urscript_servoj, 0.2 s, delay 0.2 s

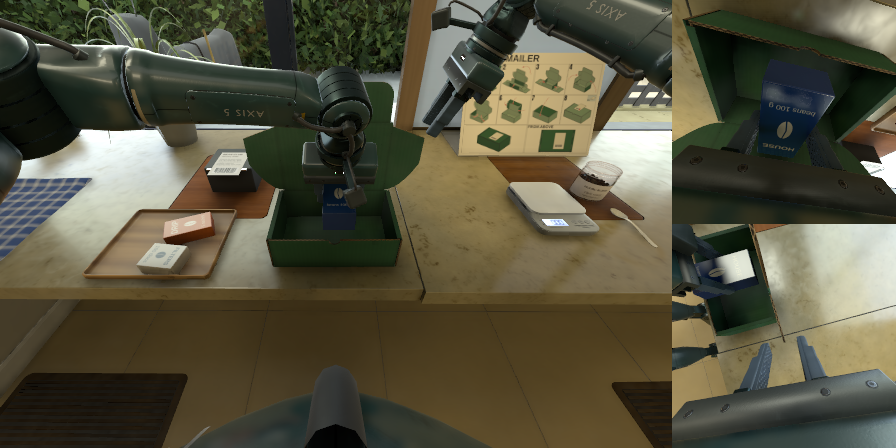R joints 108 31 -92 57 -64 88 -59, 605 -180 1146, 11 38 -92, 99 -6 10, 35. L joints 109 12 -103 90 -95 76 -101, 522 -5 1042, 40 1 -92, 0 100 1, 57. Torso joints 402. Base. Head 0 42. Camera 113 0 1337, 74 0 -67, 0 -100 0
servoj([1.8815, 0.5400, -1.6116, 0.9899, -1.1154, 1.5293, -1.0371]) # right
rq_move(174) # right
servoj([1.8990, 0.2100, -1.8008, 1.5742, -1.6549, 1.3346, -1.7657]) # left
rq_move(122) # left
set_torso([0.402])
set_base([0.000, 0.000, 0.0000])
set_head([-0.0007, 0.7314])

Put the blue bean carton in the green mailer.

servoj([1.8816, 0.5393, -1.6115, 0.9903, -1.1152, 1.5290, -1.0363]) # right
servoj([1.8789, 0.0841, -1.7838, 1.4482, -1.6477, 1.3407, -1.7618]) # left
rq_move(128) # left
set_base([0.000, 0.000, 0.0001])
